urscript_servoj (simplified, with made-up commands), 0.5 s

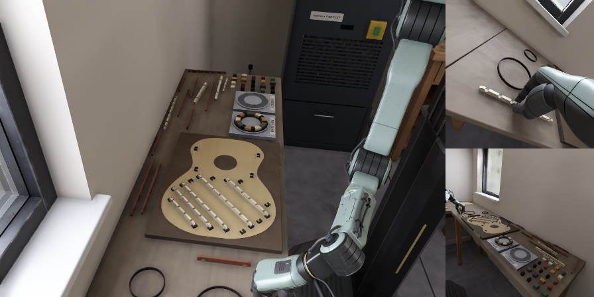R joints -72 26 74 -36 -90 73, 377 534 20, 0 -1 -100, 100 -7 0, 0, tips 19 46 149, 22 67 151, 8 52 88, -13 48 78. Torso joints 723. Base. Camera 450 1018 865, 10 -78 -61, -98 -17 5
servoj([-1.2522, 0.4475, 1.2974, -0.6263, -1.5693, 1.2656])
rq_move(255)
set_thumb([0.019, 0.046, 0.149])
set_index([0.022, 0.067, 0.151])
set_middle([0.008, 0.052, 0.088])
set_ring([-0.013, 0.048, 0.078])
set_torso([0.723])
set_base([0.000, 0.000, 0.0000])

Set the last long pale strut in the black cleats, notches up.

servoj([-1.2523, 0.4492, 1.3234, -0.6250, -1.5927, 1.2485])
rq_move(254)
set_thumb([0.020, 0.055, 0.146])
set_index([0.023, 0.058, 0.148])
set_middle([0.008, 0.052, 0.080])
set_ring([-0.013, 0.049, 0.072])
